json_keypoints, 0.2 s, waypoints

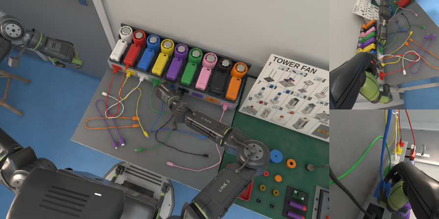R 563 -12 33, 78 0 -63, -3 100 -4, 5, tips 18 32 107, 18 59 109, 7 45 63, -10 43 55, -22 42 50. L 431 339 222, 0 0 -100, -27 96 0, 25, tips 16 -19 107, 16 -75 108, 7 -44 74, -10 -40 66, -21 -39 59. Base. Camera 167 -133 951, 30 10 -95, 35 -94 1
{"right": {"points": [469.5, -11.6, 107.9, 563.5, -24.6, 33.3, 562.8, 0.8, 32.3], "thumb": [18.2, 31.9, 106.7], "index": [18.0, 59.2, 108.7], "middle": [6.5, 45.5, 62.8], "ring": [-10.3, 43.4, 55.2], "little": [-22.3, 41.9, 50.3]}, "left": {"points": [431.1, 339.6, 342.1, 425.1, 360.8, 222.0, 437.5, 317.3, 222.2], "thumb": [16.1, -19.0, 106.9], "index": [16.2, -75.0, 108.1], "middle": [6.5, -43.7, 74.1], "ring": [-10.0, -40.4, 66.1], "little": [-21.2, -39.1, 59.4]}, "base": [0.0, 0.0, 0.000]}

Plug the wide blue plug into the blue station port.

{"right": {"points": [469.6, -19.5, 106.6, 563.3, -23.3, 31.0, 562.8, -3.3, 32.0], "thumb": [18.4, 45.0, 98.6], "index": [21.6, 42.8, 98.3], "middle": [6.6, 45.0, 63.2], "ring": [-10.4, 43.3, 55.2], "little": [-22.0, 41.9, 50.3]}, "left": {"points": [431.0, 339.3, 342.1, 424.9, 360.6, 222.0, 437.4, 316.9, 222.2], "thumb": [16.0, -19.5, 106.9], "index": [16.0, -74.2, 108.0], "middle": [6.5, -43.7, 74.2], "ring": [-10.1, -40.1, 65.6], "little": [-20.9, -39.1, 59.3]}}
